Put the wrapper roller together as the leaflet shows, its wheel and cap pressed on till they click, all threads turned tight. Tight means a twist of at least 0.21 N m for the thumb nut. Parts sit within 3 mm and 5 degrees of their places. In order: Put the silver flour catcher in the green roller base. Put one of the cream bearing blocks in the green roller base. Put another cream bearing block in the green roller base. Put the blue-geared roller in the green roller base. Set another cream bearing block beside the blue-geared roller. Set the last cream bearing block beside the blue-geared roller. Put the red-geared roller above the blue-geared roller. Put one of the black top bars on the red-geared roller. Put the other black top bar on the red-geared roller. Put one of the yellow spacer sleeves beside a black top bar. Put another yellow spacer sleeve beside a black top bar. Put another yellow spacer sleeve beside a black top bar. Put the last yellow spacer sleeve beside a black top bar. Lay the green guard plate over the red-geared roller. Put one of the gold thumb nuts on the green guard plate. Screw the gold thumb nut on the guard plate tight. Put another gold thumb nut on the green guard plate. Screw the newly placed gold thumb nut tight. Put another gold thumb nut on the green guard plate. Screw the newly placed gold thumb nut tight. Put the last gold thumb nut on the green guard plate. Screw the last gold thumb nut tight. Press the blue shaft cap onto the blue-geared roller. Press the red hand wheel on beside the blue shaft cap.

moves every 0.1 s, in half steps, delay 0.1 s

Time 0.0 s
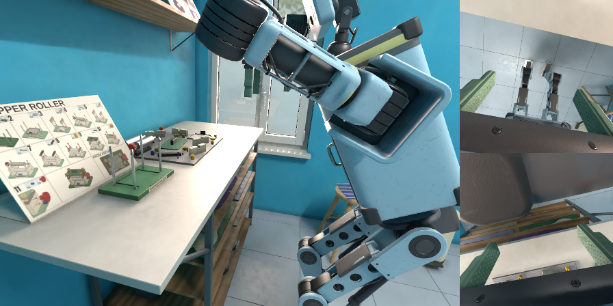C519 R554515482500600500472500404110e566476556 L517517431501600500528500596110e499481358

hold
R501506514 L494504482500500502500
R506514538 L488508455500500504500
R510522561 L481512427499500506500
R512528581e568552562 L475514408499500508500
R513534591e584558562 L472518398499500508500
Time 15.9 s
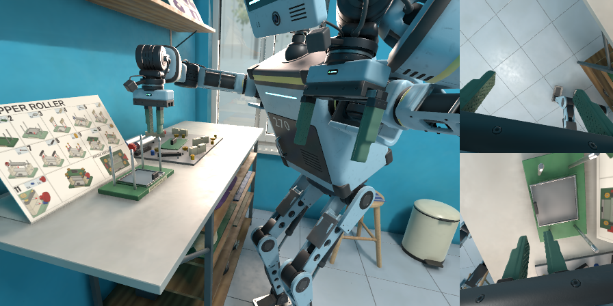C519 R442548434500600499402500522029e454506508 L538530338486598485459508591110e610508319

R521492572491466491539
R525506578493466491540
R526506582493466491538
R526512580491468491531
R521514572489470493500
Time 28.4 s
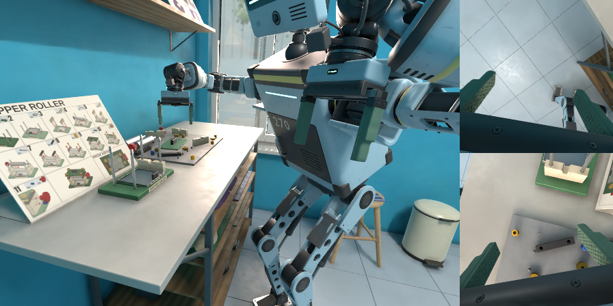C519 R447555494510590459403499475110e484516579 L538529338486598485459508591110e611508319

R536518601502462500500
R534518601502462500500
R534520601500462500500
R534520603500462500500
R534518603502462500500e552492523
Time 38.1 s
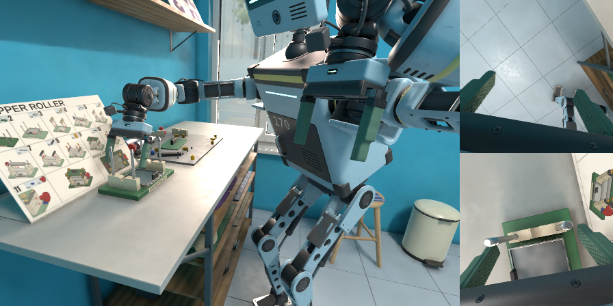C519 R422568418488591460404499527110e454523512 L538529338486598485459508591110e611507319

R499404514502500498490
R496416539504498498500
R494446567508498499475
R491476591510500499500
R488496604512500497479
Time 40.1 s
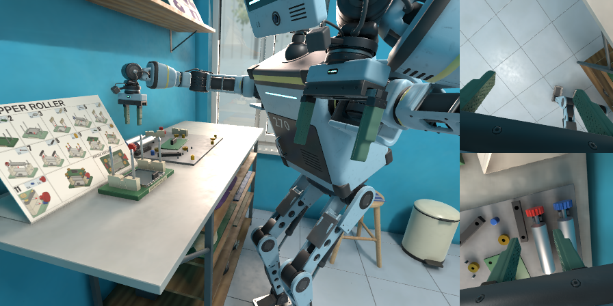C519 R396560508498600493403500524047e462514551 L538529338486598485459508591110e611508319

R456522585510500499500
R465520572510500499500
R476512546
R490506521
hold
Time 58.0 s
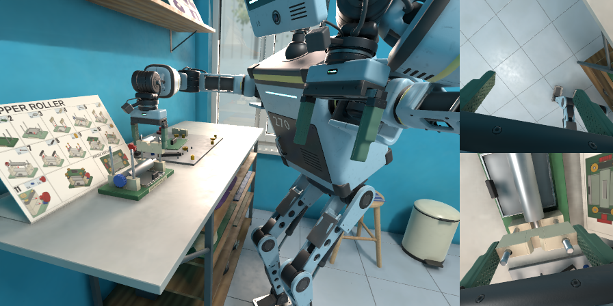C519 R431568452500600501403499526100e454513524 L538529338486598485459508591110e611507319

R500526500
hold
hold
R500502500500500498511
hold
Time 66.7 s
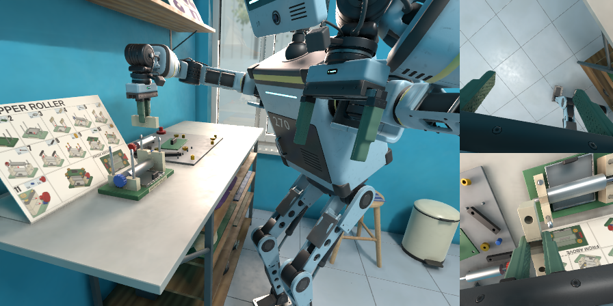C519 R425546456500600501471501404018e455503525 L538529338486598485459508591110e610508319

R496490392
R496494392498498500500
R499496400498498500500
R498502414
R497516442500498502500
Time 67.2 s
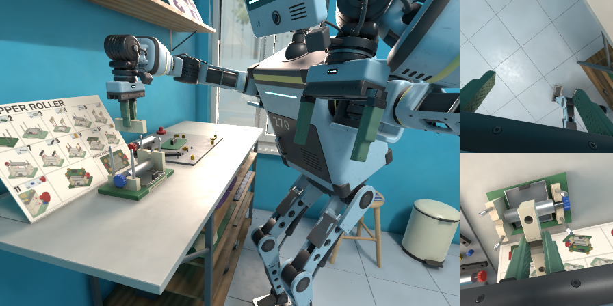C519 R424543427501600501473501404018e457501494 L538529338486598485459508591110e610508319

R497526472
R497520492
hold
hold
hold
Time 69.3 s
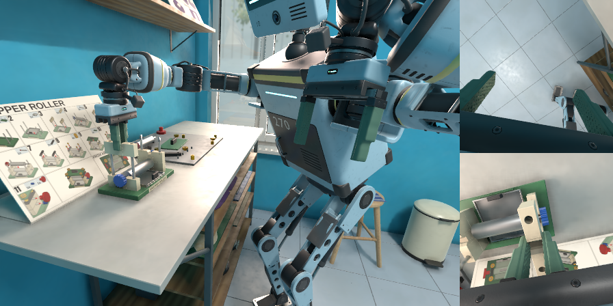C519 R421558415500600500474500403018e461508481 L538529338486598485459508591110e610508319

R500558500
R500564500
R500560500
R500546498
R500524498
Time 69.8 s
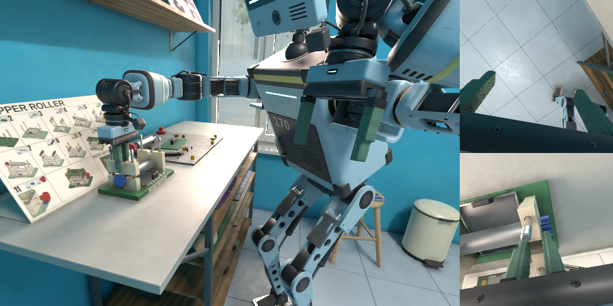C519 R421573415500600501474501403018e461516481 L538529338486598485459508591110e610508319

hold
hold
R500500500500500500512
hold
hold
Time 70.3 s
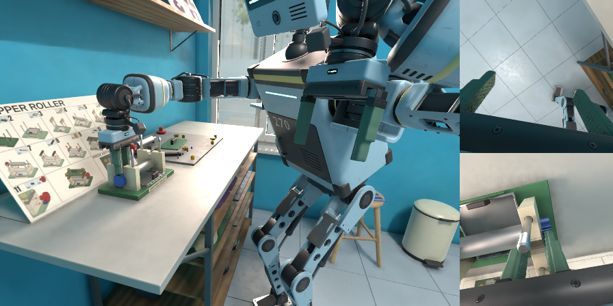C519 R421575415499600501474501403030e461517481 L538529338486598485459508591110e610508319

hold
R500486500
R500462500
R500432500
R502410502
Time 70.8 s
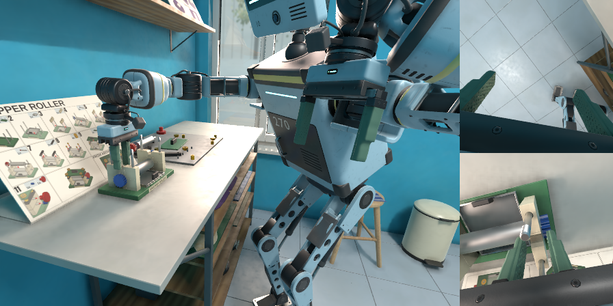C519 R421570415499600501474501403030e461515481 L538529338486598485459508591110e610508319

R501402506
R498410516500502500500
R491434537500512500505
R486466562500526500500
R482488582500536498505e474488583
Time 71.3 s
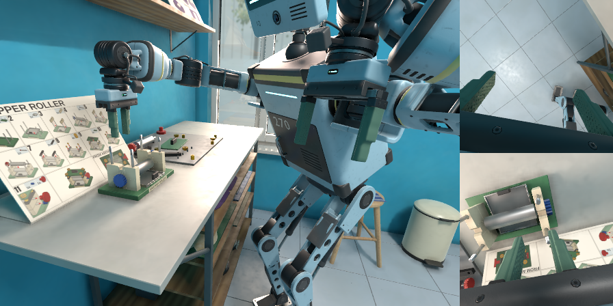C519 R421548421499600501468500405035e460504484 L538529338486598485459508591110e610508319

R479498592500538498500
R479502594500538500505
R479504596500538500500
R481508596500536500500
R481512594500536500500
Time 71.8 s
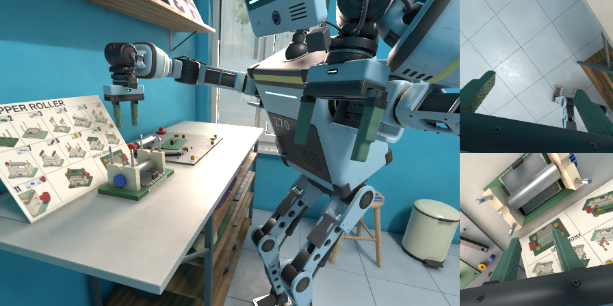C519 R415548447499600500437500423045e455503509 L538529338486598485459508591110e610508319

R480514590500536500500
R480516586500538498500
R480518586500538498503
R482520588500536500500
R482522590500536500500
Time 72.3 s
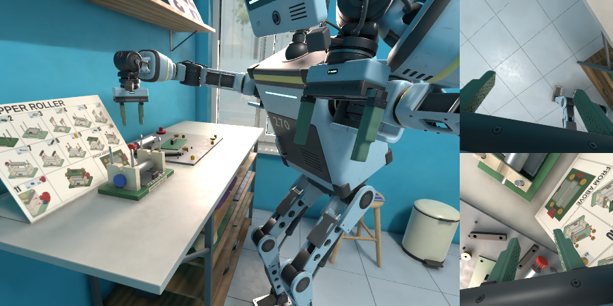C519 R411552471499600500414500449048e456506530 L538529338486598485459508591110e610508319

R480522590500538500500
R478524588500538500500
R480524590500538500500e519504554
R480524590500536500500
R480522590500536500500
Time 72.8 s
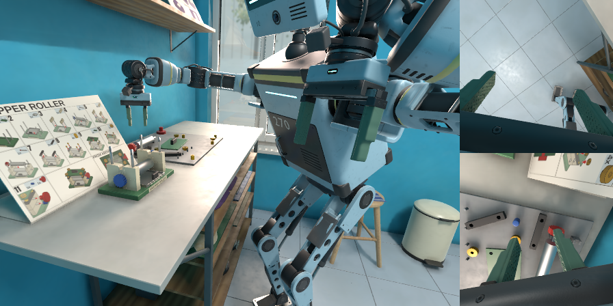C519 R406558496499600500401499483048e461509547 L538529338486598485459508591110e610508319

R480526590502538500500
R480524590500538500500
R482524584500534500500
R483520574500530500500
R489514551500520500500
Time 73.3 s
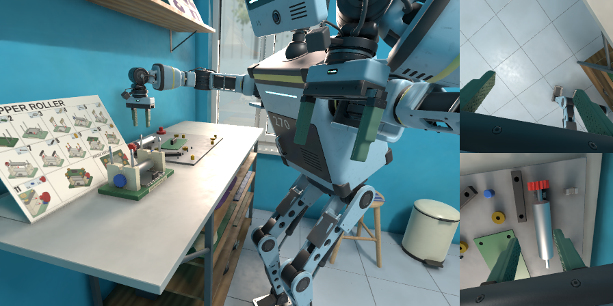C519 R401565520500600501401500517048e467512559 L538529339486598485459508591110e610508319

R496506522500510500500
R498500504
R500498498
hold
hold
R500524500
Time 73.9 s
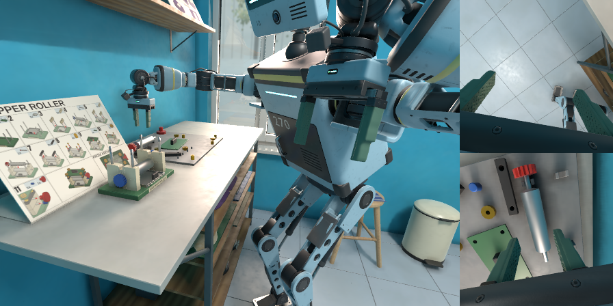C519 R400566525500600500403500524048e468513561 L538529338486598485459508591110e610508319

R498552502
R498570504502500500500
R498574504
R500570502
R500556500e498512496
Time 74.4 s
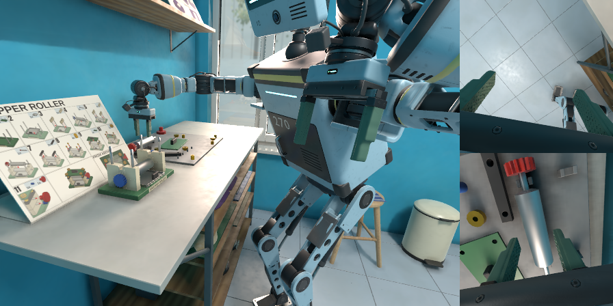C519 R400579525500600501403500524048e468517560 L538529338486598485459508591110e610508319

R500532500 Le502498504
hold
hold
hold
R500500500500500500460
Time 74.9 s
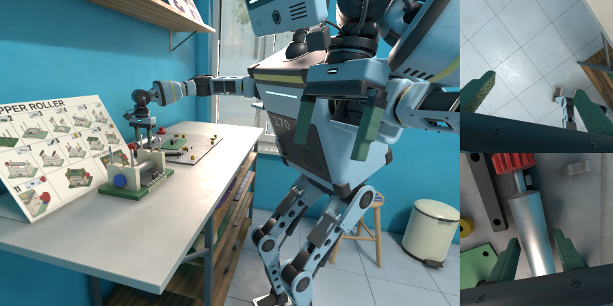C519 R400587526500600501403499524048e467519560 L538529338486598485459508591110e611508319

R500500500500500500460
R500500500500500500461
hold
R500496500
R500474500
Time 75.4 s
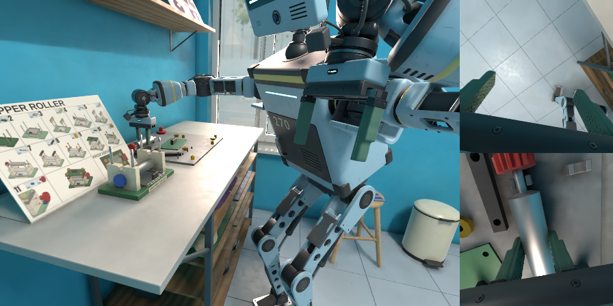C519 R400587525500600501403499524033e467519560 L538529338486598485459508591110e611508319

R500448498
R505420493
R511402485
R521404464
R533418443
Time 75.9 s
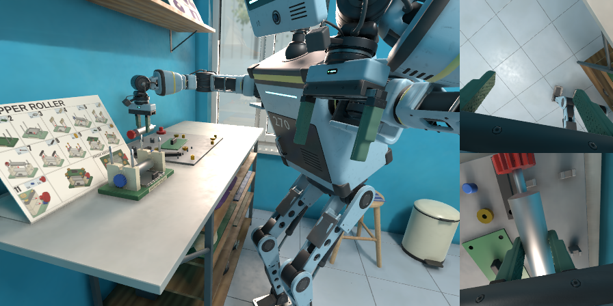C519 R402569523499600501403499524033e468514561 L538529338486598485459508591110e611508319

R542432430500500500500
R543436424
R543444420
R540450416
R536458410e478474456
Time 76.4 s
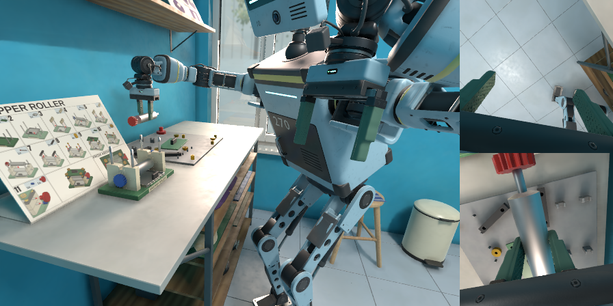C519 R412552503499600502403499524033e466508557 L538529338486598485459508591110e611508319

R529464405500502500500
R525474401
R520480398
R516488396
R512494394
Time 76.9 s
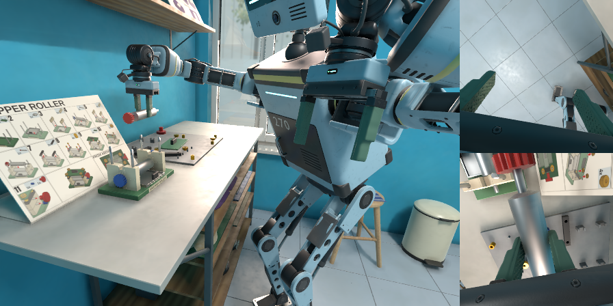C519 R419545476499600502403499525033e459503542 L538529338486598485459508591110e610508319

R510498395498500500500
R510498395
R510500395
R510500397500502500500e501492403
R511498403e507488405
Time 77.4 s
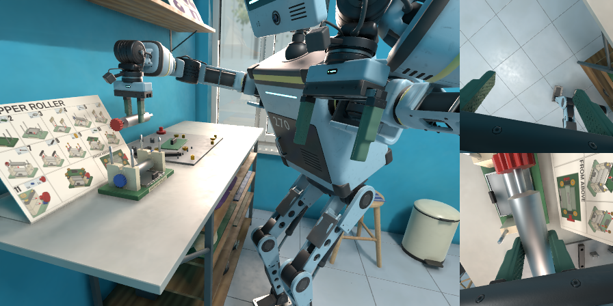C519 R421545447500600501403499525033e455502517 L538529338486598485459508591110e610508319

R508500415
R505514445
R502526476
R499518494
hold
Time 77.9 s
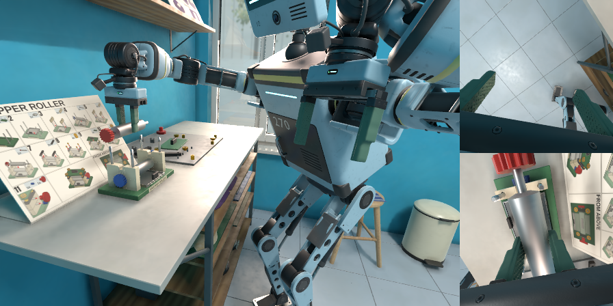C519 R422549431500600502403499526033e456502499 L538529338486598485459508591110e611508319

hold
hold
hold
R515506509
R528522515500500498500
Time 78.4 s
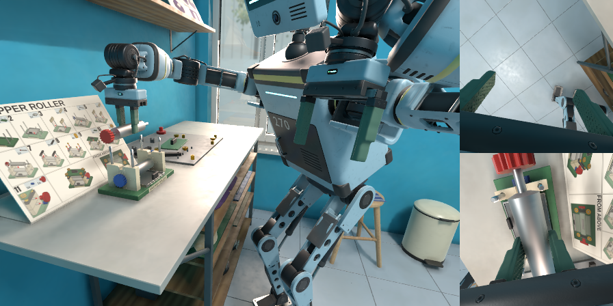C519 R422549431499600501403499526033e456503499 L538529338486598485459508591110e611508319

R523550514
R509574505
R502574500
R500558500
R500538500
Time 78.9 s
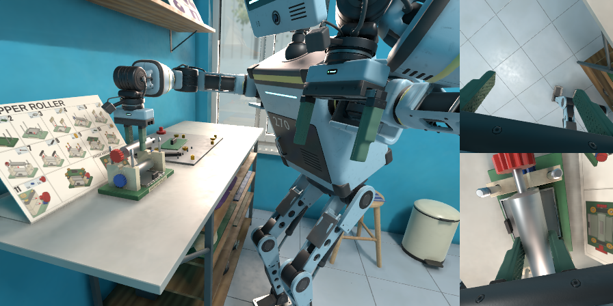C519 R426565433500600502403500526033e455510503 L538529338486598485459508591110e611508319

R502524500
R500516500
R500516500
R500518500
R500518500
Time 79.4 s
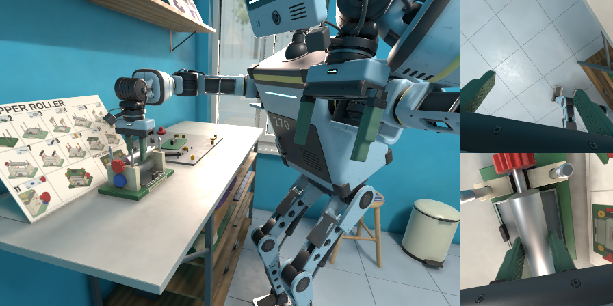C519 R426572433500600502403500526033e455514504 L538529338486598485459508591110e611508319

hold
hold
R502502500500500500513
hold
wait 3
R500502500
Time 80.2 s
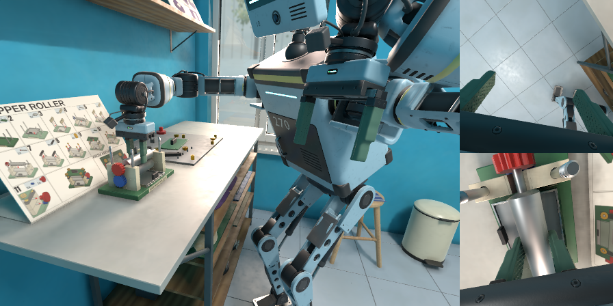C519 R426574433500600501403500526033e455515504 L538529338486598485459508591110e611508319

hold
hold
R500494500
R500474500
R500448500
R500420500
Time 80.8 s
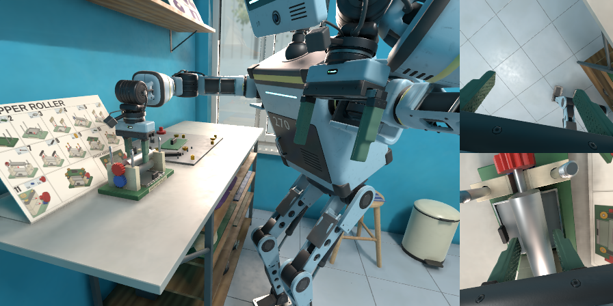C519 R426572433500600502403500526046e455515504 L538529338486598485459508591110e611508319

R500406502
R501410508500498500500
R498428518500494500511
R495454537500482500500
R495476553500470500516
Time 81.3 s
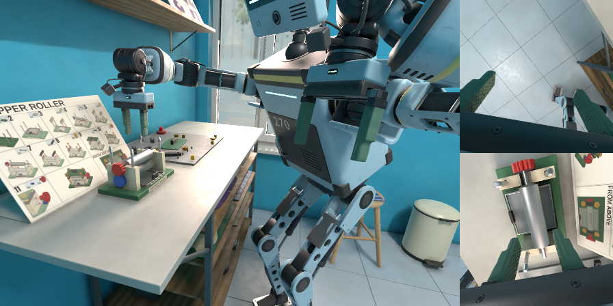C519 R426550435500600501403500524052e455504505 L538529338486598485459508591110e611508319

R494492563500464500500e498494562
R492498569500464500510e500494568
R493500571500464500500e502500568
R493502571500462500510
R492504569500462498500
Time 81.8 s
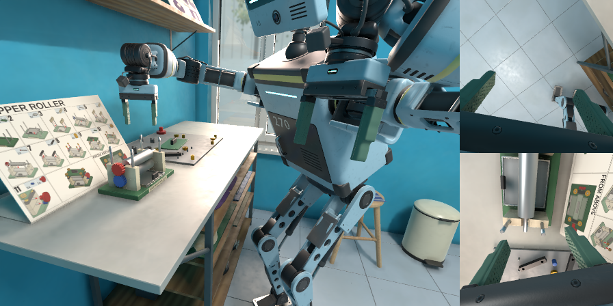C519 R425547452499600501400499492078e455502522 L538529338486598485459508591110e611507319

R492504567502464498510
R490504565502464500500
R490506563500464500510
R488508559500464500500
R485512558500462500500
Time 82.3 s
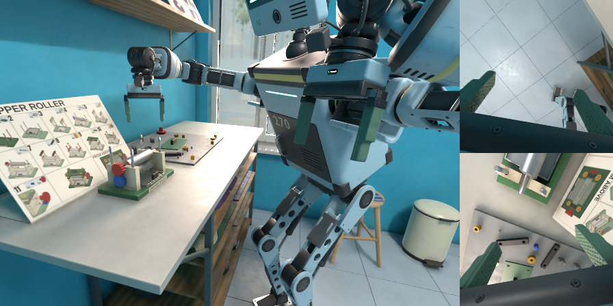C519 R423548470500600501409500458108e458505537 L538529338486598485459508591110e611507319

R483516558500464500500
R480520560500464500500
R475526559502464500500
R471530557502464500500
R469536553500464500500
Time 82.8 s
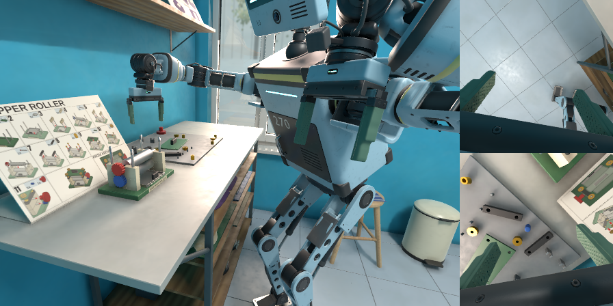C519 R418553487500600501429501430108e461508549 L538529338486598485459508591110e611507319

R467540549500462500500
R464542546500462500500
R464542544500464500500
R468540541500466500500
R473534535500470502500
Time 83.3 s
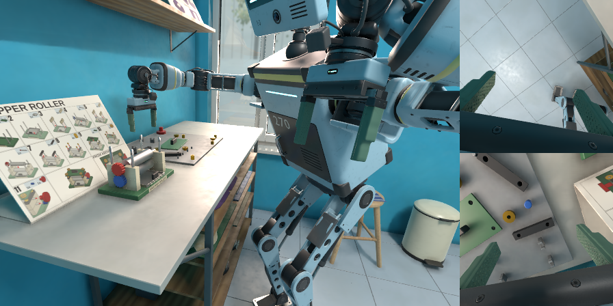C519 R409564500500600501458501409108e464513554 L538529338486598485459508591110e611507319

R484520520500482502500
R495508507
R500500500
hold
hold
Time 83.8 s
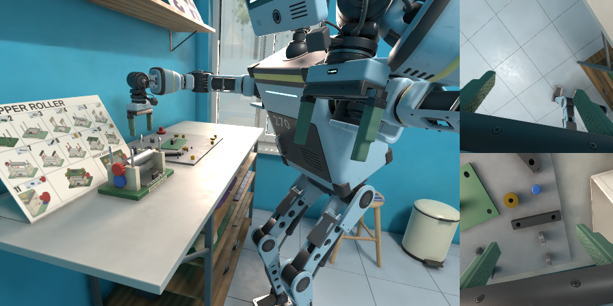C519 R406569505500600501471501404108e464515554 L538529338486598485459508591110e611507319

hold
R500524500
R500550500e498510498
R500570500
R498574500
